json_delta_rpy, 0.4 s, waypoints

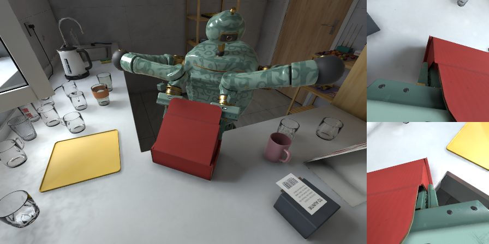R 537 -119 919, 65 2 -76, 2 -100 -1, 4. L 533 102 918, 65 1 -76, 4 -100 2, 4. Base. Camera 1037 170 1369, -73 -31 -61, -38 92 -1

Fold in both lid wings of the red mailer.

{"right": {"position": {"x": 1.5, "y": -2.0, "z": -1.8}, "rotation": {"roll": -0.4, "pitch": 0.7, "yaw": 0.5}, "grip": 0.17}, "left": {"position": {"x": 0.7, "y": 1.1, "z": -0.7}, "rotation": {"roll": 0.0, "pitch": 0.6, "yaw": 0.0}, "grip": 0.17}, "base": {"forward": 0.1, "left": 0.0, "turn_left": 0.0}}
